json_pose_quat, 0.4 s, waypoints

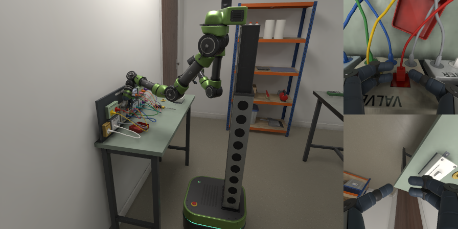R 253 -518 1052, 10 -28 -95, 85 52 -7, 26, tips 0 -22 129, 12 21 131, -12 21 131. L 663 121 981, 13 -1 -99, 5 100 -1, 26, tips 0 22 129, 12 -21 131, -12 -21 130. Base. Camera -25 1471 1544, 24 -90 -37, -97 -26 0
{"right": {"position": [0.253, -0.518, 1.052], "rotation": [0.111, 0.480, 0.864, -0.101], "gripper": 0.026, "thumb": [0.000, -0.022, 0.129], "index": [0.012, 0.021, 0.131], "middle": [-0.012, 0.021, 0.131]}, "left": {"position": [0.663, 0.121, 0.981], "rotation": [0.066, 0.025, 0.997, -0.005], "gripper": 0.026, "thumb": [0.000, 0.022, 0.129], "index": [0.012, -0.021, 0.131], "middle": [-0.012, -0.021, 0.130]}, "base": [0.000, 0.000, 0.000]}

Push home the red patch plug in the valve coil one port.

{"right": {"thumb": [0.000, -0.023, 0.130], "index": [0.012, 0.021, 0.130]}, "left": {"position": [0.664, 0.121, 0.976], "rotation": [0.067, 0.025, 0.997, -0.005], "thumb": [0.000, 0.021, 0.129]}}
